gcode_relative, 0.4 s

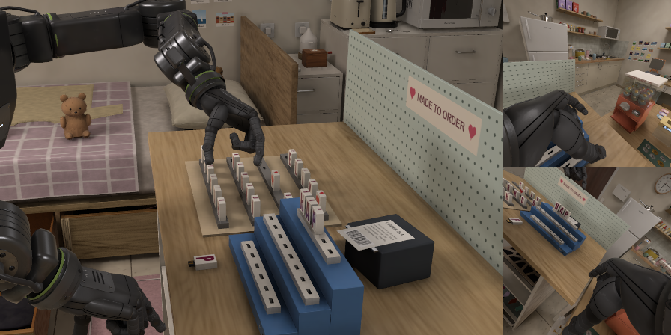R 436 -321 151, 5 15 -99, 90 43 11, 60, tips 13 -11 103, 13 88 104, 5 37 62, -9 34 55, -18 33 50. L 537 -58 278, 1 -71 -70, -100 0 -2, 38, tips 12 -4 105, 13 -74 106, 5 -36 62, -9 -34 55, -18 -33 50. Base. Camera 650 -930 627, -9 92 -38, 99 10 1

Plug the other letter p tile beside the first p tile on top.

T1 G91 G1 X23.8 Y130.9 Z-15.1 A-2.6 B-8.7 C21.9 S60.4
T2 G91 G1 X0.0 Y0.0 Z0.0 A0.0 B0.1 C-0.2 S38.8
